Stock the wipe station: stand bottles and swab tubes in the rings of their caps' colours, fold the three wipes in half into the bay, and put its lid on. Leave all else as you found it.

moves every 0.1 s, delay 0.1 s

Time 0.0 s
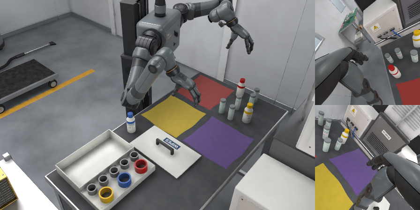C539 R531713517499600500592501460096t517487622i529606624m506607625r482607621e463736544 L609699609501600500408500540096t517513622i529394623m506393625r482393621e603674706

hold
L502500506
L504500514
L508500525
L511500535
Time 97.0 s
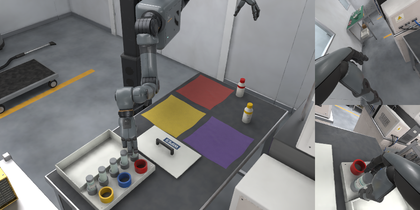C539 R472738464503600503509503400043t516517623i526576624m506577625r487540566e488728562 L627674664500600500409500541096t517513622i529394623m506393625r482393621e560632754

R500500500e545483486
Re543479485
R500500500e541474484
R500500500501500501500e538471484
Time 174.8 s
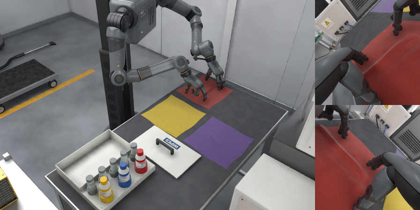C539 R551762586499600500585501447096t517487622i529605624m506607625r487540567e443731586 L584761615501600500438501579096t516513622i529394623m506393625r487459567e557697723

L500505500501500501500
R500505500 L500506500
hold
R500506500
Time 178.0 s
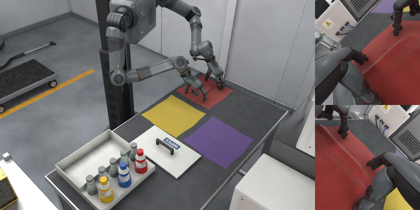C539 R551763587500600499585500447096t517488621i529605624m506608624r487540567e443731587 L584761616503600499438502579096t517513622i529394623m506393625r487459567e556698724

Rt500505502m500499501 L500507500m500499500
Rt500507502i500499500m500497501 L500507500501500501500t500497501i500501500
Rt500514503i499494501m500492501 L500506500t500488502i499509501m500506500
Rt500512502i499489501m500487501 Li499509501m500512500
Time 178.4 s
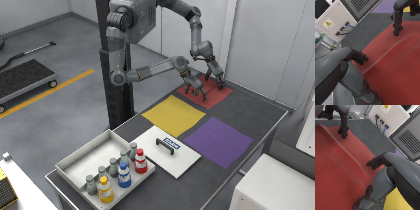C539 R551762587500600499585500447096t517489622i529602625m506608624r487540567e443731587 L584761616502600499438502579096t517513622i529396624m506393625r487459567e556698724

Rt500505502m500487501 Li499508501
R500506500t500504501i500498500m500499501 Lt501493501i499505500m500500501
Rt501518502i500498501m500493501r500500498 Lt501483502i499508501m500507501r500500498
R499506500t501531500i500492502m500487501r500500497 Lt501470502i499513501m500514501r500500497
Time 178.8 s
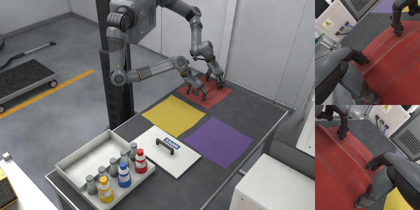C539 R551762586499600500585500448087t516495624i528596626m506602625r487540567e443731586 L584761615502600499438502579087t516506623i528407625m506397624r487459567e556697724

Rt502538498i499487502m500482500r500500497 Lt502461499i499516500m500520500r500500497
Rt502534497i499488501m500485500r500500497 Lt503463498i499514500m500517500r500500497
R502507497t503530495i499488499m500488499r500500497 Lt503469496i499510499m500510499r500500497
Rt502520494i499483496m500487497r500500497 L504507498t503473494i499512498m500512498r500500497
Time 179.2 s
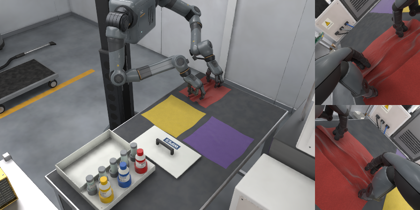C539 R550762587499600500585501448050t516521624i527588627m506586625r487540563e443731586 L583760616501600500438501579053t515488625i526422625m506415625r487459563e557697724

R501506499t500503498i499487497m500491498r500500497 Lt502481496i499509498r500500497
Rt499495501m500496500r500500497 Lt501491499i500505500m500505500r500500497
Ri499491499m500498501 Lt500503502i500502501m500501501
Rt500494502i499493499m500500501r500501498 Lt500504502r500499498
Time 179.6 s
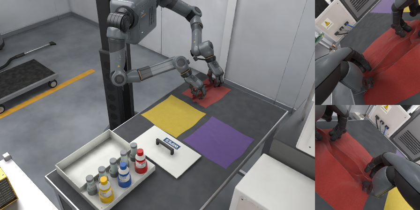C539 R552762586500600500585500448025t518536620i527580625m506575623r487540559e443731586 L584761615502600499439502579021t518467621i525433623m506426623r487459559e557697723

Rt500494502i500494500 Lt500504501i500501500
Rr500501500 Li500502500m500501500r500499501
Rt499496501r500500502 Lr500500502
R498505500t499495501i500497500m500501500r500500503 Lt500505501i500501500r500500503
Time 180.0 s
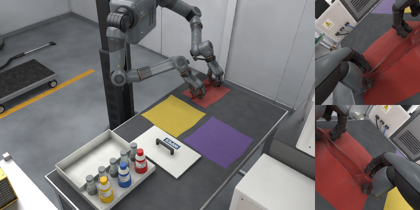C539 R551762586500600500585500448030t517530622i526578625m506575624r487541558e443731586 L584761615502600499439502579023t517469622i525433624m506427624r487458558e557697724

Rt499491502i500498500m500502501r500499505 Lt499509501i500495500m500498500r500501504
Rt499487502i500499500m500502501r500499506 Lt499513501i501491500m500496500r500501505
Rt499486501r500500506 Lt499514502i501490501m500496501r500501505
Rt499485501m500502500r500500504 Lt499516502i501491501
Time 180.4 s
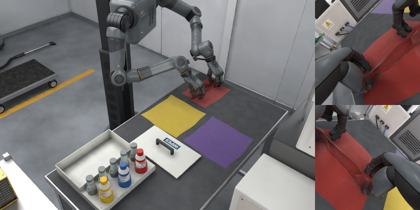C539 R551762586500600500585500448033t517528623i526578625m506576624r487540564e444731586 L584761615502600499439502579030t517473622i526428624m506424624r487459564e557697724

Rt499484501 Lt499516501i501493500r500500502
R498505500t500485501m500502500 Lt499516501i501494500
Rt500486501 Lt499516501i500499500
Rt500486501 Lt499514501i500502500m500499500
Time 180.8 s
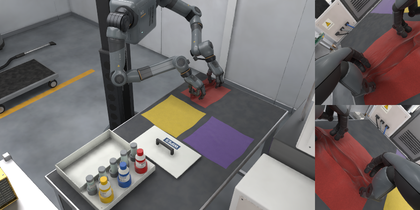C539 R551762586499600500585501448042t517519623i526578625m506578624r487540567e444731586 L584761615502600499438502579042t517480623i527420625m506423625r487460566e557697723

Lt499514501
Rt499484500i500503500m500502500 Lt499517500i500499500m500497500
Rt499484500
L498506503t500516500
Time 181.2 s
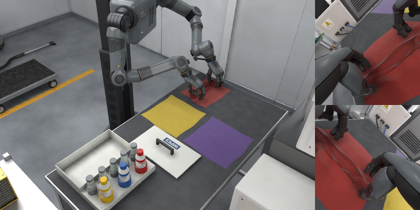C539 R551762586499600501585501448045t517516623i526578625m506578624r487540567e444731586 L584761615502600499438502579046t517484624i526422625m506422625r487460566e557697723

R498504501t499487499 Li500499500m500499500
Rt499486499i500504500m500503500 Lt500513499i500497500m500497500
Rt499489499i500505500m500504500 Lt500512499m500497500
Rt500501500i501507500m500506500 Lt500512498i500496500m500496500
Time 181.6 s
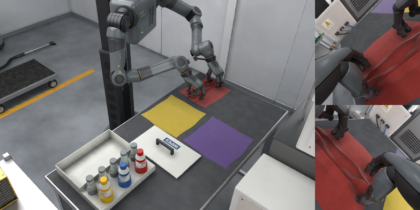C539 R551762586499600500585501448064t516501623i527581625m506581624r487540567e443731586 L584761615502600500438501579059t517494624i527418625m506419625r487460566e557697723

R500504500t501503501i500501500m500500501 Lt500508499m500496500
Rt501509501i500496500m500496500r500500499 Lt500496501i500503500m500502500
R501505500t501514501i499493500m500493500r500500497 Lt501482501i499508499m500507499r500500498
Rt501517500i499492499m500492499 L501506501t501471500i499513499m500512498r500500497
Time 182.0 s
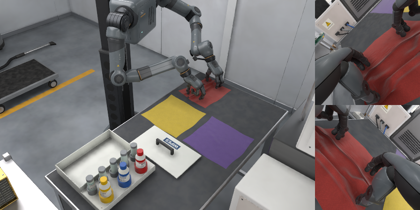C539 R551762587499600500585501448064t516502623i527582625m506582624r487540567e443731587 L583761615502600499438502579070t517503623i527416625m506417624r487460566e556697724

Rt501515500r500500497 L501506501t502464497i499514498m500514497
Rt501511500i500497500m500498500r500500499 Lt502470498i500507500m500507499
Rt502505500i501506501m500506501r500500501 L503506498t501491499i501495501m500495501r500500501
R503505497t501500500i501511501m500511501r500500503 L503505498t500511501i501484502m500484503r500500503
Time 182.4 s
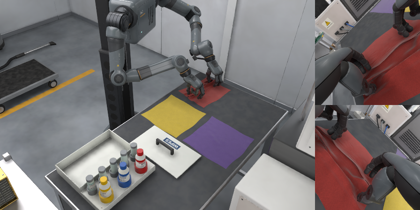C539 R550762587498600500585502448051t515507624i526574624m506575624r487540563e444731587 L583761616501600500438501579032t517479623i526431623m506431622r487460564e557697724

Rt501498500i501513501m500511501r500500503 Lt500515500i502484500m500484502
Ri501515500m500511500 Lt500516500i501488500
Rt501499500i501514500m500509500 L500506501t500516500m500496500
Rt501500500i501512499m500507500 Lt500515500i500499500
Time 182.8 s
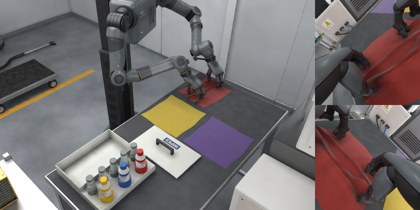C539 R551762587499600500585501448061t516506624i527581625m506585624r487540567e443731587 L584761615502600499438501579056t517487623i527414625m506414624r487460566e557697723

Ri500503500 Lt500514499
Rt501501500i500498500m500504501 Lt500512499
Rt501500500m500505501 Lt500511499i500499500m500499500
R500504499t501499500i500499500m500507501 L500506502t500510499i500497500m500497500
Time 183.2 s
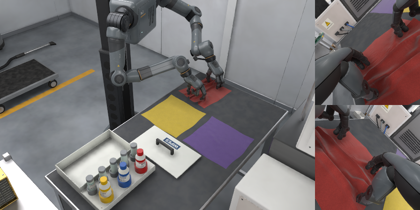C539 R551762587499600500585501448068t517505623i528590624m506588624r487540567e444731587 L584761615502600499438501579068t517497623i527413625m506412624r487460567e557697723

hold
Rt501498500m500508501 Lm500497500
Rt501499501i500499500m500506501 L500506501t500505500i500498500m500495501
Rt501495500i500503500m500509500 Li500498500m500494501
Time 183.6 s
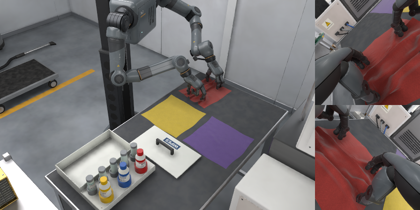C539 R551762587499600500585501448069t517505623i527590624m506590624r487540567e443731586 L584761615502600499438502579075t517503623i528410625m506411624r487460567e557697723

R500505500t501494500m500509500 Lt500503500i500498500m500493501
Rt501493500
R500505500 Li500498500m500491500
Rt501490499i500502500m500505500 Lt501503499i500497500m500489500
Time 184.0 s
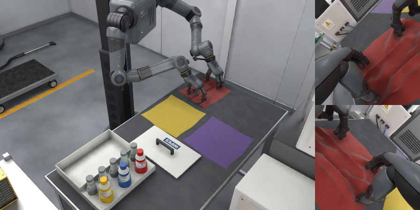C539 R551762586499600500585501448074t517504624i528592625m506597625r487540567e444731586 L584761615502600499438502579078t517503623i528408625m506411624r487460567e556697724

Rt501490499m500503500 Lt501502499i500498500m500490500
Rt500489498i500504500m500506500 Lt501505500i500496500m500488500
Rm500505500 L501505501i500497500
Rt500494499
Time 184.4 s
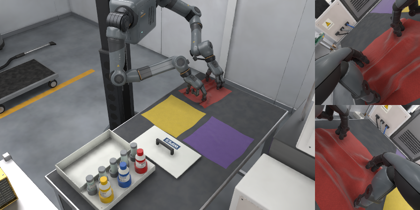C539 R551762587499600500585500447087t518494623i528596625m506599624r487540567e443731587 L584761615502600499438502579086t517504624i528403625m506398625r487460567e557697723

R500505500t500497499i500501500m500504500 Lt500502499i500501500m500499500
Rt499498500 L499506502t500492501i500505501m500506501r500500499
Rt499499500m500504501 Lt500482501i499509501m500512501r500500497
Rt499500500 Lt500475501i499511501m500515501
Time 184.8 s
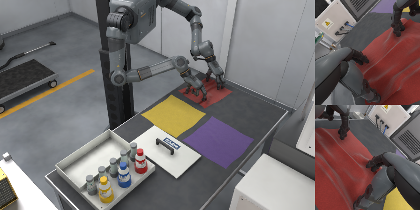C539 R551762587499600500585500447089t517493623i528597625m506599624r487540567e443731587 L584761615502600500438501579086t517503624i528406625m506396624r487460566e557697723

Rt499500500i500499500m500501500 Lt501479501r500500497
R501506499t500506501i500496501m500496500r500500499 Lt501485500m500507500r500500497
Rt500512502i500494501m500493500r500500497 Lt501492500i500500499m500502500r500500497
Rt500515502i500494501m500492500 L502506500t501495499i500499499r500500497
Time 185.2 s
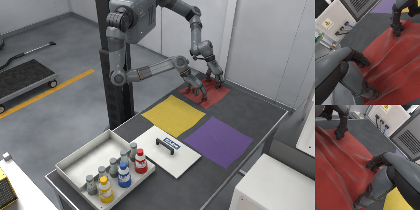C539 R551762587499600500585500447087t517494624i528596625m506599624r487540566e443731587 L583761616502600500438501579067t516494625i527414626m506407625r487459562e557697724

Rt500512502r500500497 Lt501497500r500500497
Rt500509501i500499500m500495500r500500499 L502505500t501498500i500497500m500499500r500500499
R500505499t500503501i500503500m500501501r500500501 Lt501504501i501493501m500496500r500500503
Rt500497500i501506500m500504501r500500503 Lt501510500i501489500m500493500r500501506
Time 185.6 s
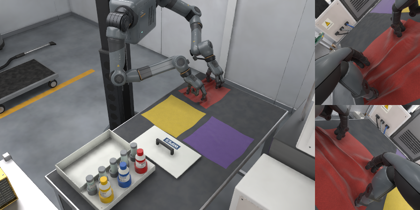C539 R551762587499600500585501448079t516498624i528592625m506595624r487540563e444731587 L583761615502600500438501579068t516495624i527413625m506407625r487459559e557697724

Rt500495499i501507499m500505500r500500503 Lt500511499i501490499r500500506
Rt500494499m500507500 Lt500512498r500500504
Rr500500501 Lt500511498
Rt501492498i500503500m500511500 Lt500513497i500497500m500496500r500500501
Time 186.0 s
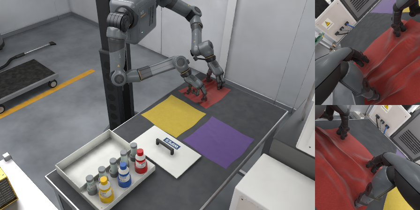C539 R551762587499600500585501448085t516496624i528599625m506595624r487540566e443731587 L584761615502600500438501579085t517503624i528401625m506401625r487460566e557697723

Rt501492498m500512500 L500505501t501510497m500495500
Rt501493498m500512500 Lt501507497
Rm500512499 L501506500
Rm500512499 Lt500493502i499507501m500506500
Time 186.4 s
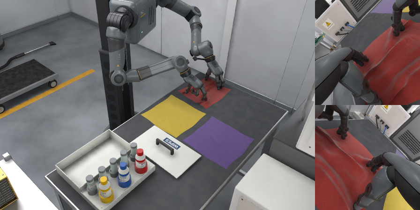C539 R551762587499600500585500448094t517490623i529602625m506599625r487540567e443731587 L583761616502600499438502579096t517514621i529398625m506399625r487460566e556698724

Rt500498499 Lt499487504i499509501m500508500r500500497
Rt500495498i500503499m500510498 L501505500t499489503i500505500m500506500r500500498
Lt500495502i500498500m500500501r500500499
Rm500510499 Lt500501500i501493499m500495500r500500502
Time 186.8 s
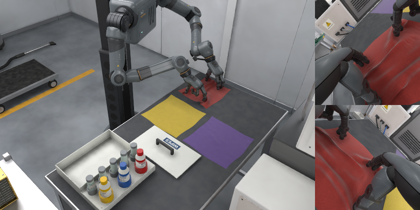C539 R551762587499600500585500448096t517488622i529603624m506608624r487540567e443731587 L584761615502600499438502579089t517509623i528405625m506402624r487460564e556698724

Rt500498499 Lt500503499i501493499m500494500
R501504500m500499501 Li501495499m500492500
Rt500501500m500496501 Lm500491500
R500505500m500495501 Lt500503499m500491500
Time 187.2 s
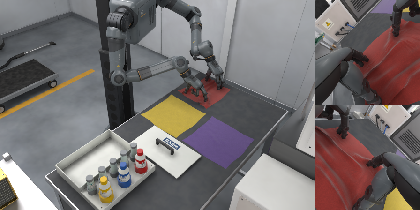C539 R551763587499600500585501448096t517485621i529604624m506614623r487540567e443731587 L583761615502600499438502579095t517509623i529396624m506400624r487460566e556698724

Rt500503501m500493501 Lt500503499m500491500
Rt501505502m500492502 Lm500491499
Rt501506502m500491502
Rt501507502m500490502 Lm500493499
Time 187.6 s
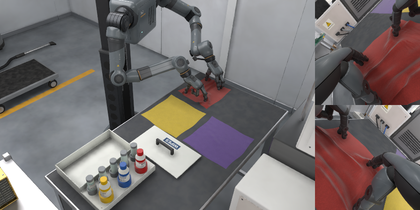C539 R551763587499600500585500448096t517487621i529604624m506612623r487540567e443731587 L583761615503600499438503579096t517512622i529396624m506396625r487460566e556698724

R500506500t501507502m500489502
Rt501507502m500488502
R500505500m500488502 Lt501500500m500498500
Rt501506501m500488502 Lm500499500
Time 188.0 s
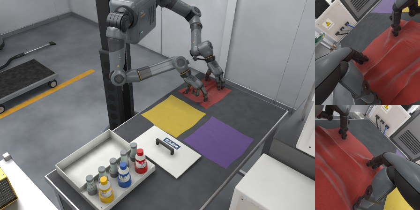C539 R551763586500600500585500448096t517490622i529605624m506608624r487540567e443731587 L584761615502600499438502579096t517512622i529396624m506392624r487460566e556698724

Rt501504500m500488501 Lt500499499m500500501
Rm500488501 Lm500501500
Lt501497500
Lt501496501m500502500
Rt500502501m500490502 Lt501494502
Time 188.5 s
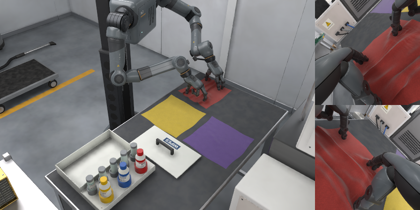C539 R551763586500600499585500448096t517491622i529605624m506605624r487540567e443731587 L584761615502600499438502579096t517512621i529396624m506392624r487460566e556698724

Rt500503501 Lm500503501
hold
Rt500503500m500491502 Lm500504501
Lm500505501
Lt500496501
Rt500502501 Lm500506501
hold
Rm500492501 L500504501m500507501
hold
R498505501t500501500
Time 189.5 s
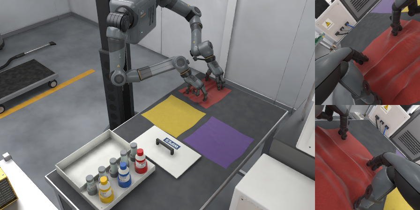C539 R551762586500600499585500448095t517493623i529605624m506604625r487540567e443731587 L584761615502600499439502579096t517510622i529396624m506394624r487460566e556698724

Rm500493501 Lm500506502
Lm500507502
hold
Rm500494501
hold
R499506500
Rt501501500
R499505500
Rm500495501 Lm500507501
hold
Lt499497500
Lm500507500
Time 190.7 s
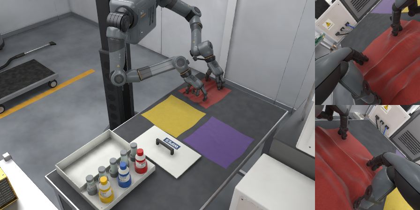C539 R551762586500600499585500448095t518493622i529605624m506604625r487540567e443731587 L584761615503600499439503579096t517508622i529396624m506395625r487460566e556698724

Rm500496501
Lt500498501
Lm500505501
R499506500 Lm500504501
Rt500501500m500497501 Lm500503501
R499505500 Lt500499500
Lm500503501
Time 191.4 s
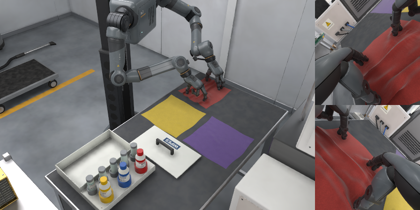C539 R551762586500600499585500448095t518493622i529605624m506604625r487540567e443731587 L584761615502600499438502579094t517507623i529396624m506397625r487460566e556698724

Rt500503502i500499501m500492501 Lt500496501i500501500m500507500
Rt500501501i500501500m500497501 Lt501501500i500499500m500501501
Rt500499500m500499501 Li500497499m500499501
Ri500502499m500500501 Lm500498501
Rm500500501 Lm500497501
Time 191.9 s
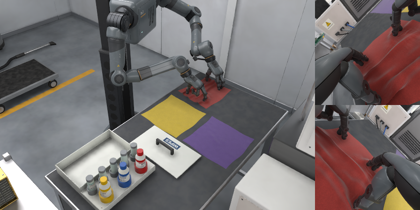C539 R551762586500600500585500448094t518494623i529605624m506604625r487540567e443731587 L584761615502600499439502579094t517507623i529395624m506398625r487460566e556698724

Rm500501501 Lm500497500
Lm500496500
Rm500501500 Lm500495499
hold
Rm500502500 Lm500494499
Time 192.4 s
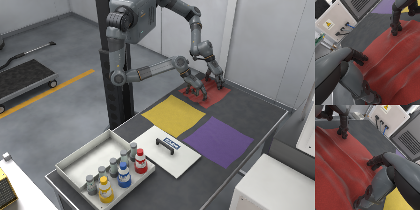C539 R551762587500600499585500448096t518493622i529606623m506605625r487540567e443731587 L583761616503600499438503579096t517507623i529393623m506395625r487460566e556698724

R500505500m500502500
hold
Rm500503500 Lm500497500
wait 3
Rm500503499
hold
Rm500504499 Lm500499499
hold
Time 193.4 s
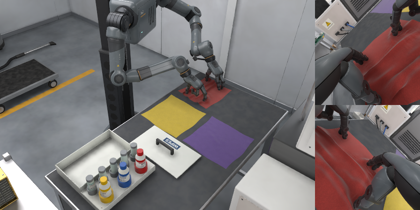C539 R551762587500600499585500447096t518493622i529606623m506606624r487540567e443731587 L583761615502600499438502579096t518507623i529393623m506392625r487460566e556698724

Rm500504500
Lm500499500
hold
Lt501501499
Lm500500501
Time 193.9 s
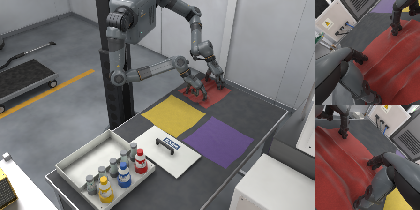C539 R551762587500600500585500447096t517493622i529606623m506606624r487540567e443731587 L583761615502600499438502579096t518507622i529393623m506392624r487460566e556697724

Rm500505500 Lt501501500
Lt501500501
Rt501499500
Lt501500500
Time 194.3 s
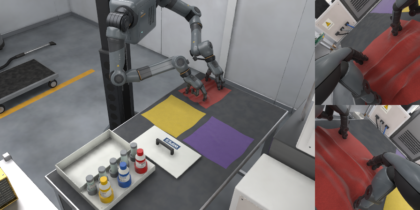C539 R551762587500600499585500447096t518493622i529606623m506607625r487540567e443731587 L583761615502600499438502579096t518507623i529393623m506392625r487460566e556698724

Lm500501500
Lt501501499
hold
Lm500501500
hold
R501504499
Rm500505499
Lm500502500
hold
R500505499
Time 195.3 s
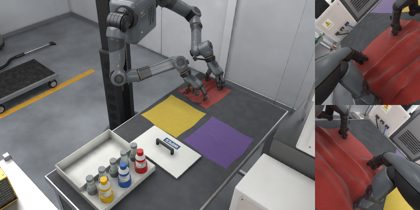C539 R551762587499600500585500448096t518493623i529606623m506608624r487540567e443731587 L584761615502600499439502579096t518508622i529393623m506392624r487460566e556698724

Lm500502501
R500504499m500503500
hold
Lt500500501
Rt500499499m500502500
hold
R500505499
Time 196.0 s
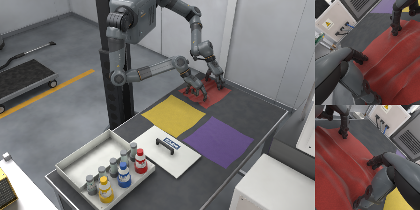C539 R551762587500600500585500448096t518492622i529606623m506608624r487540567e443731587 L584761615502600499439502579096t518508622i529393623m506393624r487460566e556698724

Rt499498501 Lt500500499
Rt499497501m500501500 Lm500502501
Rt499496499
R500505500t499495498 Lt500499501
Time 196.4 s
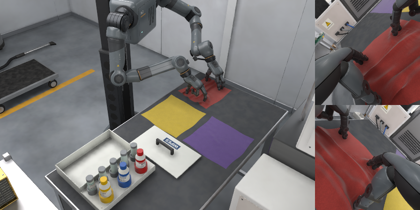C539 R551762587500600500585500448096t518492623i529606623m506608624r487540567e443731587 L584761615502600499439502579096t518508622i529393623m506393624r487460566e556698724

Rt499495498 Lt500499501
Rm500500501
Rt500499500
Rt500501501 Lt500500499
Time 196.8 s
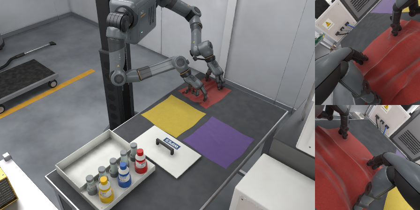C539 R551762587500600499585500447096t517486621i529606623m506609624r487540567e443731587 L584761615502600499438502579096t518508623i529393623m506393625r487460566e556698724

Rm500499500 Lm500503500
hold
Lt500499501
Rm500498501
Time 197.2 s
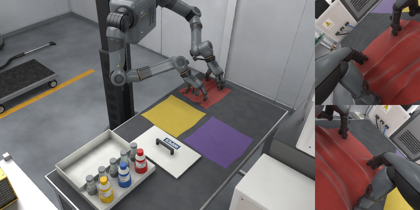C539 R551763587500600499585500448096t517486621i529606623m506608624r487540567e443731587 L584761615502600499438502579096t518509621i529393623m506393624r487460566e556698724

hold
hold
Rt501502501m500498501 Lt500500499
hold
Rm500497501 Lm500503501
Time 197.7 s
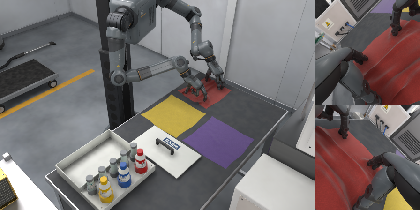C539 R551762587500600499585500448096t517487622i529606623m506608624r487540567e443731587 L584761615502600499438502579096t518508622i529393623m506393624r487460566e556698724

hold
Lt500500501
hold
hold
Rm500496501
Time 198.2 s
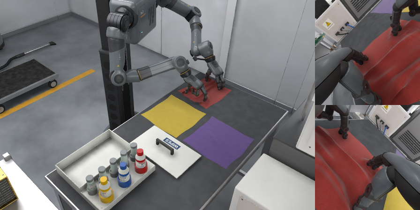C539 R551762587500600499585500448096t517487622i529606623m506608624r487540567e443731587 L584761615502600499438502579096t518508622i529393623m506393625r487460566e556698724

hold
hold
hold
hold
Rm500496502
Rm500495502
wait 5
Rm500495500
hold
hold
Rm500495501
hold
hold
Rm500495502 Lm500502501
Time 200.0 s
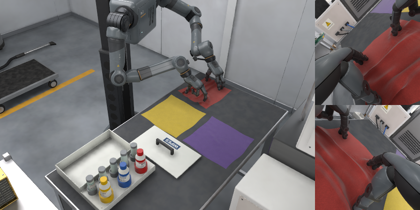C539 R551762586500600499585500448096t517487622i529606623m506608624r487540567e443731587 L584761615502600499438502579096t518508622i529393623m506393625r487460566e556698724

hold
hold
Rm500494501
hold
Lm500502500
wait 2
R499504500 L500504501
R499499500 L500499501
R499493500 L500493501
R500487500501500502500 L499488501501500501500t500501500m500501500
